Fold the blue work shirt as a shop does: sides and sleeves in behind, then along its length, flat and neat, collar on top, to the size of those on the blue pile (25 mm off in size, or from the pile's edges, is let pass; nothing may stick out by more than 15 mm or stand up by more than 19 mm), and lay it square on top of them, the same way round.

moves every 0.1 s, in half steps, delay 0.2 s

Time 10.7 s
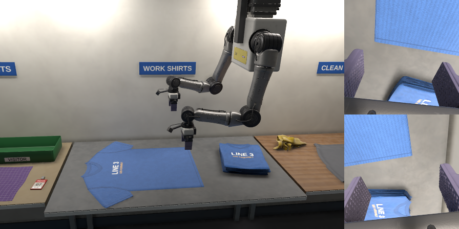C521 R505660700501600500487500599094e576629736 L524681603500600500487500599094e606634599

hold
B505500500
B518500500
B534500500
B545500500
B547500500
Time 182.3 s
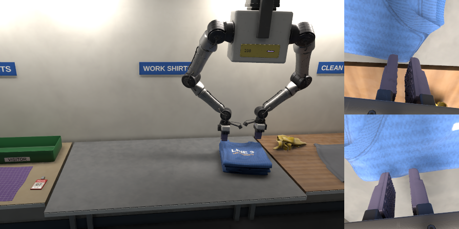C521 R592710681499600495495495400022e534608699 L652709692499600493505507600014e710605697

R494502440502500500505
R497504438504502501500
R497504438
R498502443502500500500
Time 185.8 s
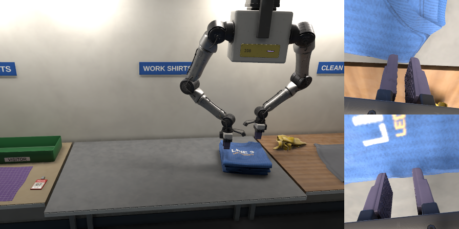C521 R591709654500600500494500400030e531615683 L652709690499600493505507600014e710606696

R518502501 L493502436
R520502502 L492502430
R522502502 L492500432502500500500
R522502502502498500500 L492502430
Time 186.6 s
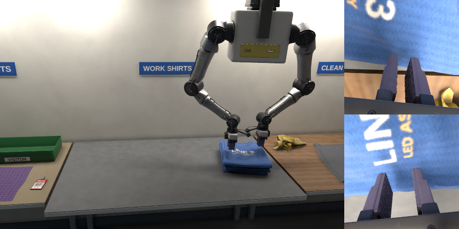C521 R599710655500600500495500400030e537617682 L649710664500600496505504600014e710612685

R522502502 L490500429e496518453
R522502502 L490500429502498500500
R522502502 L492502430
R522502502 L492502432502500500500
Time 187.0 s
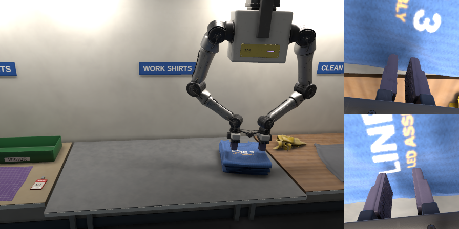C521 R603710655500600500495500400030e541618683 L647710649500600497505503600014e709616676

R520502502 L492502432502500498500
R520502502 L494502430502500498500
R520502502 L493502434
R518502501 L494502442
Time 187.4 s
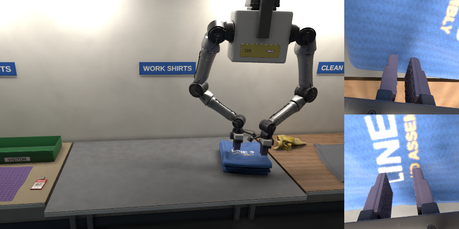C521 R608711655500600500495500400030e546619682 L645711633500600499505501600014e706620664

R514500502 L494502454502500500500
R510502502 L495502469
R504516501 L499514486
R500528500 L501528496
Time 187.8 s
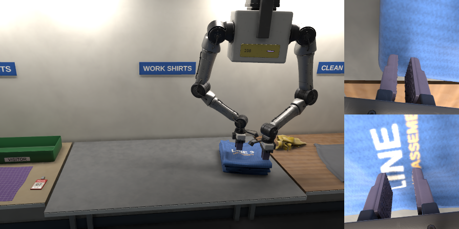C521 R612711656500600500495500400030e549620682 L644711622500600500505500600014e704622657

R498532500 L500532500
R500530500 L500530502
R500524500 L500524502
R500518500 L500518500
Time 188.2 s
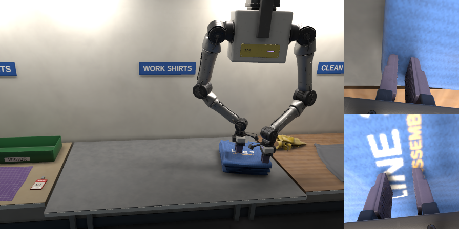C521 R612717656500600500495500400030e551621681 L644716622500600500505500600014e702622656

R500514500 L500512498
R500510500 L500510498
R500508500
L500504500
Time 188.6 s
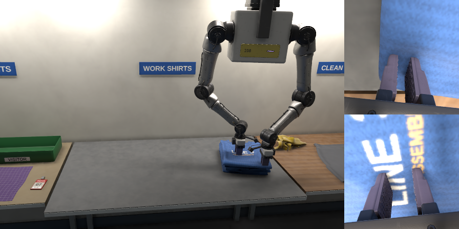C521 R612720656500600500495500400030e553621679 L644720622500600500505500600014e699623655

L502504500
hold
R500502500 L502500500
R500498500 L502496500
R500490500 L502490500
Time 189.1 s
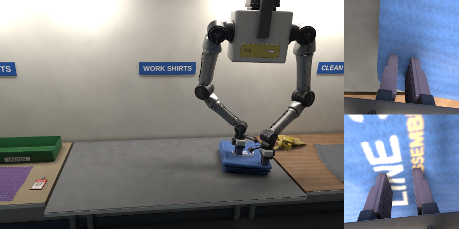C521 R612721656500600500495500400030e554621679 L644720622500600500505500600014e699623655

R500480500 L500480500
R500470502 L500470500
R500462502 L500462500
R500460500 L500460500
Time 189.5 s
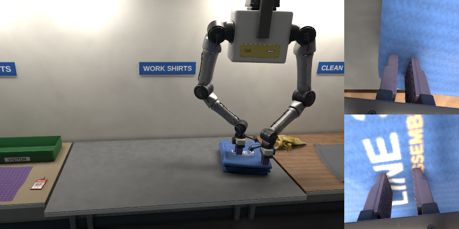C521 R612718656500600500495500400030e551621680 L644717622500600500505500600014e701623656

R502462498 L500464500
R500476500 L500478500
hold
hold
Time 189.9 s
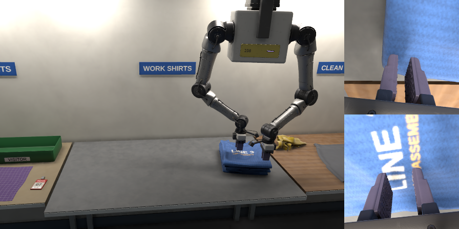C521 R612710656500600500495500400030e548619683 L644709622500600500505500600014e705621657

hold
hold
hold
R499500492
R497502481500498500496
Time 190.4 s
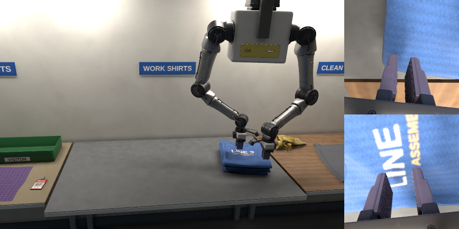C521 R612709656500600500495500400030e548619683 L644709622500600500505500600014e705621657

R496502467
R491504458500500500493
R491504450
R489504447500500500497
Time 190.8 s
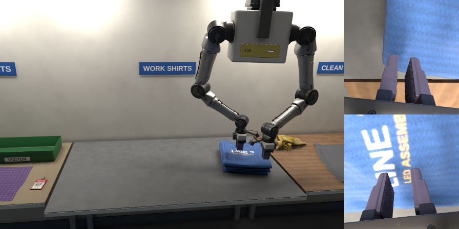C521 R611710650500600500496500400023e548620679 L644709622500600500505500600014e705621657

R491504446
R490504443500500502497
R490504443
R491504446
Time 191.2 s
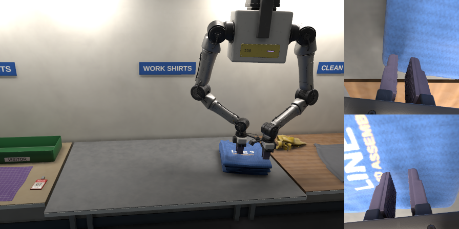C521 R609711640500600500496500400017e547622674 L644709622500600500505500600014e705621657

R491504448
R492504454500500500497
R492502464
R496504477
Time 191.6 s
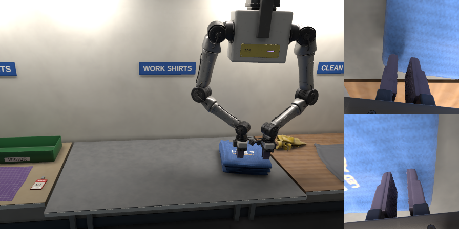C521 R607711628499600500496500400014e548623667 L644709622500600500505500600014e705621657

R498516489
R498528498
R500530500
R502526500
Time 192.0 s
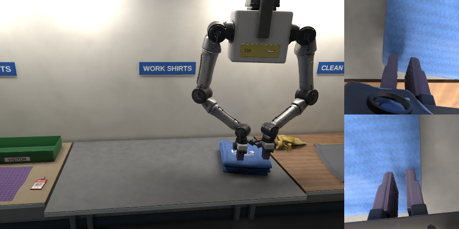C521 R606715624499600500496500400014e549624663 L644709622500600500505500600014e705621657

R500520500
R500516500
R500512500
R500508500
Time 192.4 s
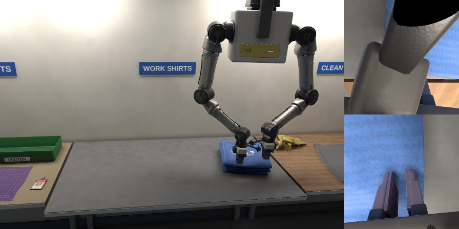C521 R606719624499600500496500400014e551624661 L644709622500600500505500600014e705621657

hold
R500502500
hold
R500498502
R500486502
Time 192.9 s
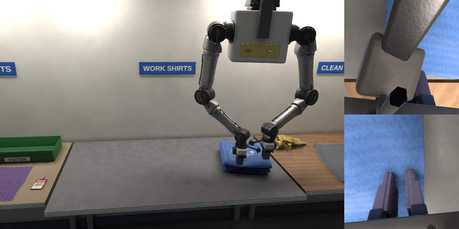C521 R606720624499600500496500400014e552625661 L644709622500600500505500600014e705621657

R500476502
R500466500
R500460500
R500472500
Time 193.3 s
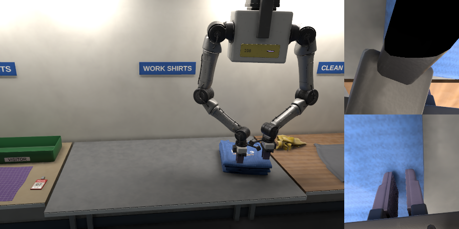C521 R606716624499600500496500400014e550624662 L644709622500600500505500600014e705621657

hold
hold
hold
R492500501 L492500501
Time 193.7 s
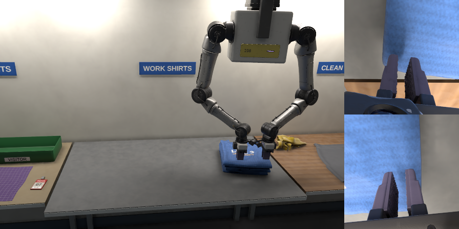C521 R606712624499600500496500400014e548624663 L644709622500600500505500600014e705621657

R484500501 L482502501
R471500503 L469504501
R461500503 L459506501
R455500504500502498500 L451508501
R451502503 L449508503
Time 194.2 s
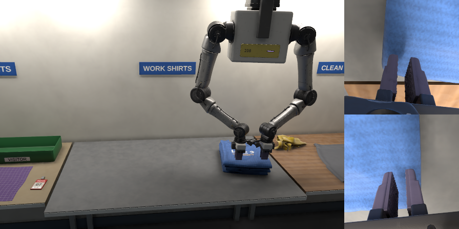C521 R603712624499600500496500400014e546623664 L641710622500600500505500600014e702622657

R453502504 L451508503
R459500503 L455506502
R467500502 L465504500
R477502502 L478506500
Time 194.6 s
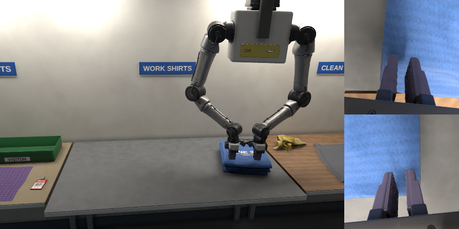C521 R593712625500600500495500400014e538621666 L630711623500600500505500600014e693624656

R490512500 L490516500
R498524500 L496524501
R502528500 L500526500
R502524500 L502526500
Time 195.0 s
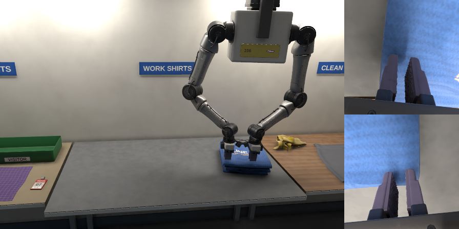C521 R588713626500600500495500400014e534620666 L625713623500600500505500600014e687625655

R500520500 L500520500
R498516500 L498516500
R500512500 L500512500
R502508500 L502508500
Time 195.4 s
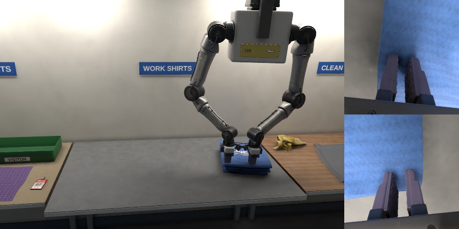C521 R588719625500600500495500400014e537621664 L625719623500600500505500600014e684625653

R500506500 L500504500
R500504502 L500502500
R500500502
R500496502 L502496500
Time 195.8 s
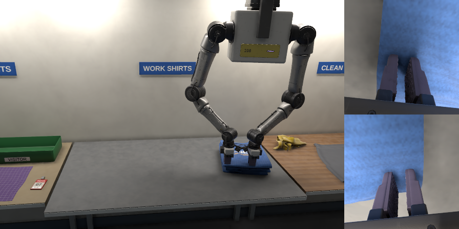C521 R588720625500600500495500400014e538622664 L625720623500600500505500600014e683625653

R500488502 L500486500
R500478502 L500474502
R500466500 L500464502
R500460500 L500460500
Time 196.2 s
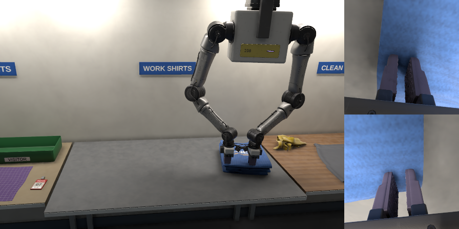C521 R588719625500600500495500400014e537621664 L625719623500600500505500600014e684625653

R500472500 L500474500
hold
L500500500
hold
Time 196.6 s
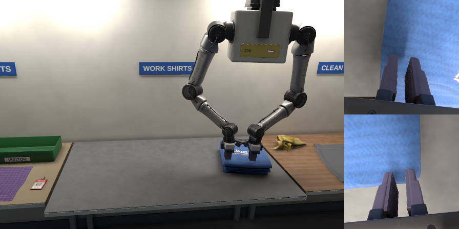C521 R588712626500600500495500400014e534620666 L625712623500600500505500600014e688625655

R498500498
hold
R500500502500500500503 L504500503500502500503
R501500508 L509500508
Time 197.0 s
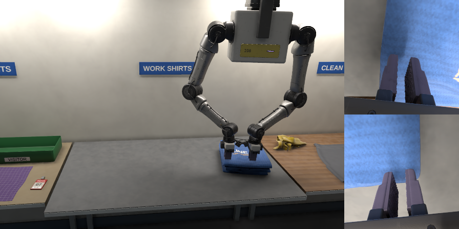C521 R588712626500600500495500400014e534620666 L625712623500600500505500600014e687625655

R503500519500500500511 L518500515500500500511
R501500529 L524500523
R501500539500500500514 L532500528500500500516
R501498541 L535500531
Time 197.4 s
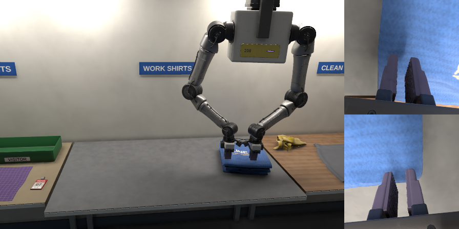C521 R588712627500600500495500400019e534620667 L626712624500600500505500600018e689624656

R503498541500500500509 L537498533500500500509
R503498541 L539498533
R503500541500500500510 L539500533500500500509
R502500543 L539500533
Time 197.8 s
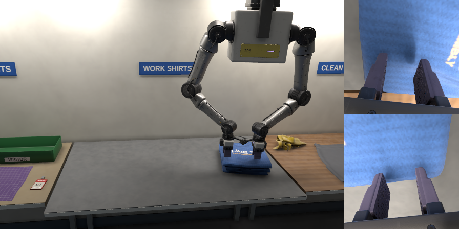C521 R588712635500600500495500400042e533618673 L634712631500600500505500600043e696623661

R501498541500500500510 L537500533500500500510
R501498543 L537500533
R501500539498500500508 L535498533500500500508
R501500539 L535498531
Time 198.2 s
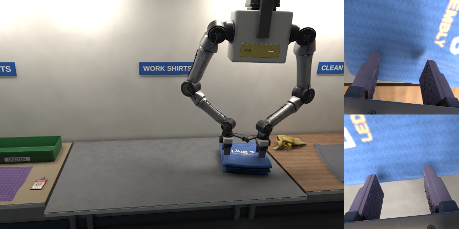C521 R589712644500600500495500400061e532617678 L642712638500600500505500600060e704620666

R503498531500500500503 L528500525500500500504
R500498522 L520500516
R500508512 L511508508
R499524506 L506524503
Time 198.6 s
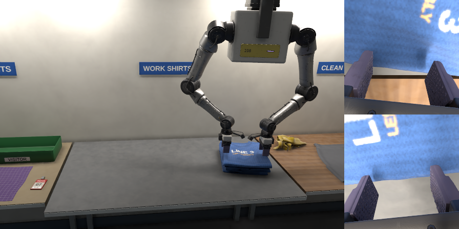C521 R589711653500600500495500400072e532615683 L649711645500600500505500600073e711617670

R502532500 L502532500
R500530498 L500530500
R500524500 L500526502
R498522500 L500522502
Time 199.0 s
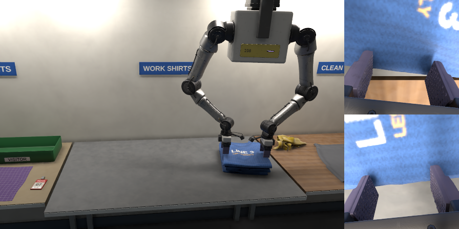C521 R589716654500600500495500400072e535616682 L650716645500600500505500600073e708618669

R500518498 L500518498
R502512500 L500512498
R502508502 L500508500
R500506500 L500506500
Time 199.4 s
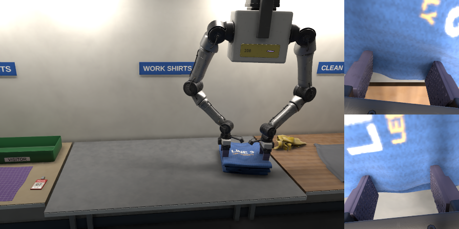C521 R589720654500600500495500400072e536617681 L650720645500600500505500600073e706619669

hold
R500502500 L500502498
R500494500 L500494498
R500484500 L500484500
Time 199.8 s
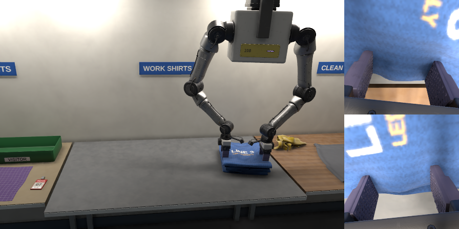C521 R589721654500600500495500400072e537617681 L650721645500600500505500600073e706619668

R500468502 L500468500
R500450502 L500450500
R500452500 L502452500
R500474500 L502474502
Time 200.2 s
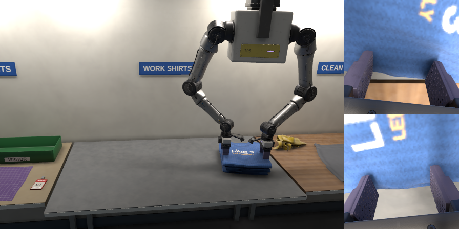C521 R589716654500600500495500400072e535617682 L650716645500600500505500600073e708618669

R500494500
hold
L498500498
hold
hold
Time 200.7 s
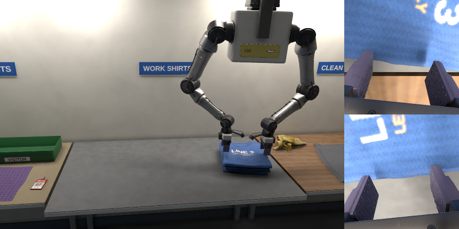C521 R589711654500600500495500400072e531615684 L650711645500600500505500600073e711617671

hold
L498500498
hold
hold
hold
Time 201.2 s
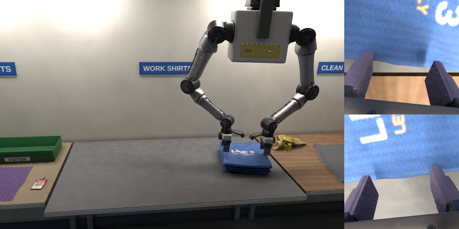C521 R589711654500600500495500400072e531615684 L650711645500600500505500600073e711617671

R500492498500500500503 L502494500500500500503
R499482496500500500509 L500484498500500500508
R497470493 L501472494
R496460489500500500520 L502462490500500502519
R495450481 L505452485
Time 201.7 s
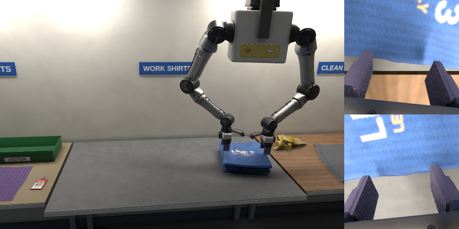C521 R589708653500600500495500400074e531614684 L650709645500600500505500600076e712616671

R494444475500500502506 L507446481500500500505
R491444468 L505444474
R490446464 L507446471
R489448457 L506450465
